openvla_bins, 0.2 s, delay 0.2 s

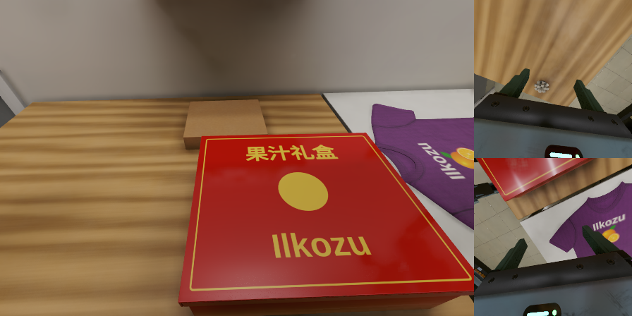R 359 2 230, 0 74 68, 13 -67 73, 110. L -472 79 246, 1 73 68, 32 64 -70, 89. Base. Head -3 43. Camera 348, 0 -73 -68

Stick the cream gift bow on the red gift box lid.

128 128 128 128 128 128 255 107 137 132 127 126 125 206 128 128 128 128 128
